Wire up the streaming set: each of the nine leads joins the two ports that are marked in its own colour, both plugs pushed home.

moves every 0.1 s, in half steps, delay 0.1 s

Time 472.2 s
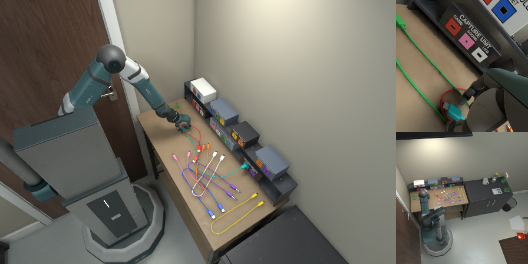C549 R485739461502600497586500551019t515523624i515571625m506543574e426608427

Ri500496500
Rt500505500i500496500
Rt500505500i500496500
Ri500496500
Rt500505500i500496500
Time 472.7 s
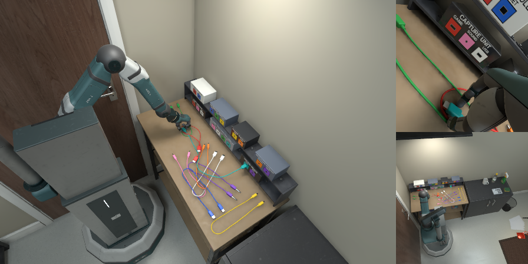C549 R485739461502600497586500551007t515532625i515564625m506543574e426608427

Rt500505500i500495500
Rt500505500i499500500
Rt500505499i500496499
Rt501510497i502490497m500500498
Rt501514495i502485496m500500497
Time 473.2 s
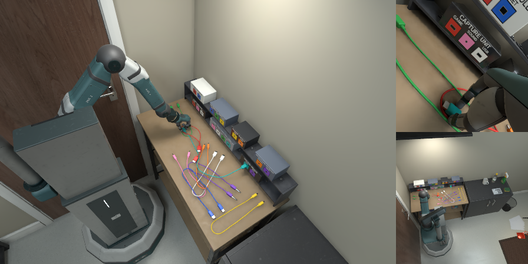C549 R485739461502600497586500551004t515534625i515563626m506543574e426607426

Rt501515495i502485495m500500497
Rm500500497
Rm500500497
Rm500500497
Rm500500497
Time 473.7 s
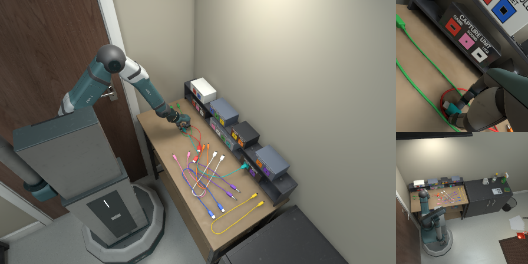C549 R485739461502600497586500551003t515535625i515561625m507544569e426608427

Rt501513496i502487496m500500497
R509500506499498498500t501511497i502489497m500500497
R517500510t501509497i502490497m500500497
R513504508i501491498m500500497
R504506502t501508498i501492498m500501498
Ri501493498
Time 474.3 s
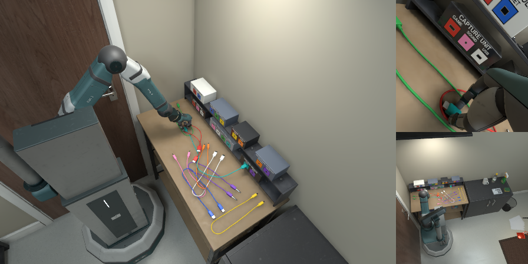C549 R488739462502600496586500552004t515534625i515561626m507544564e427609427

Rt500508498m500500501
R500506500
Ri501494498m500500502
R500504500t501507498
R500502500
R500498500t500507498m500500501
R501494502
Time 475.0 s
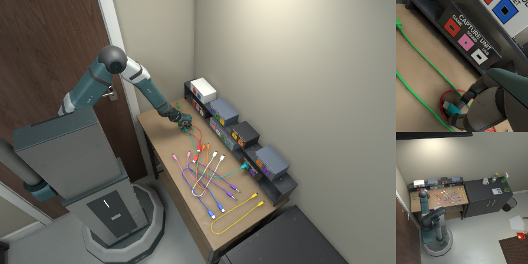C549 R488739462502600496586500551004t515534625i516562625m507544566e427609427

R502492503
R508494504
R512498506
R511504504
R504506502
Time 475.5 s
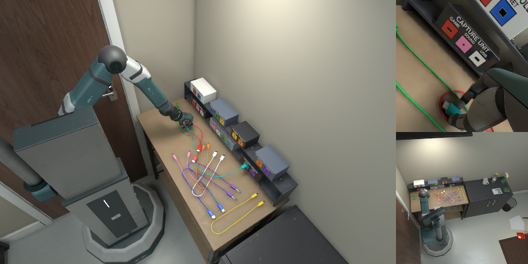C549 R490738463502600496586500551004t515534625i516562625m507544566e427609427

R500508500
R500508500
hold
hold
Rt501513496i501488497m500500501
Rt502521493i503480493
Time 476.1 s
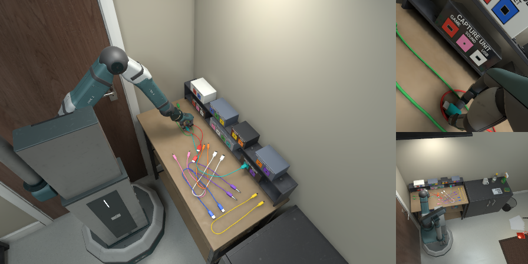C549 R490739464502600496586500551004t515534625i516561625m507544566e428610427

Rt503528489i505474489m500500499
Rm500500497
R500500500
R500492500m500501498
R497482500
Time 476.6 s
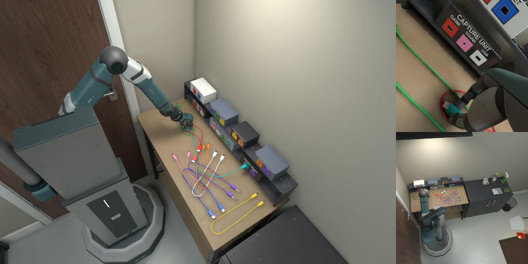C549 R490738464502600496586500551003t515535625i515560625m507545564e427609427

R493474498
R491468494
R488468491
R492478493
hold
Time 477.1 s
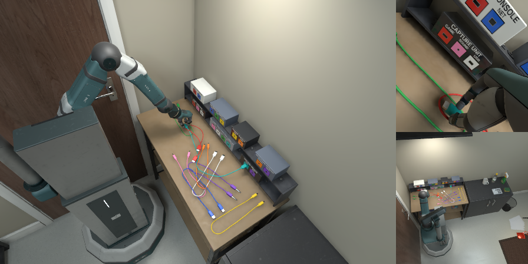C549 R488731462503600496586500551003t515535625i515560625m507545564e422604425

hold
hold
R494484499497496500500
R487470500493490500500
R477468500484478502500
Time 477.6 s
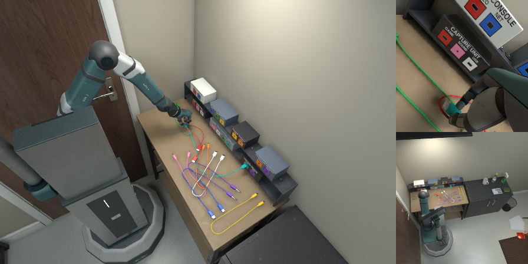C549 R487728462503600494584501554003t515535625i515560625m507545564e420602424

R468474497475468504500
R461482495471458505500
R456488495469452506500
R456494495468448507500
R460500493469446509500
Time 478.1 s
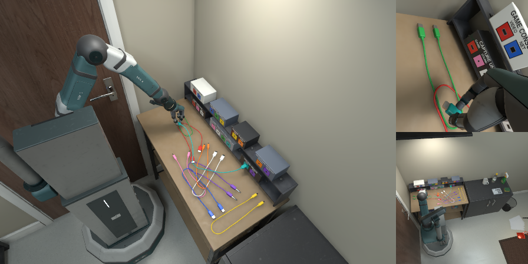C549 R476723459507595469556522580003t515535625i515560625m507545564e413597423

R462502493469446509500
R464502492472446509500
R467504493473444511500
R468506491474444512500
R474506489477444513500
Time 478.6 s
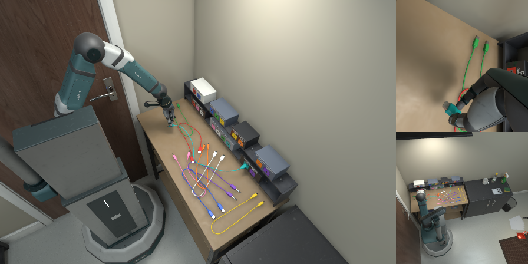C549 R467724456520585452508548587003t515535625i515560625m507545564e412597425

R478506487477442513500
R479508486478442514500
R484508485482444516500
R491508482483444518500
R494508479484442519500
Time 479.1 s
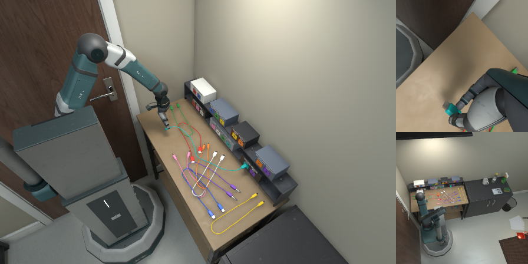C549 R463726451537580453452560564003t515535625i515560625m507545564e413599427

R502510476487442522500
R508510474489444526500
R518512471491444527500
R527512467496446531500
R543514460500448533500
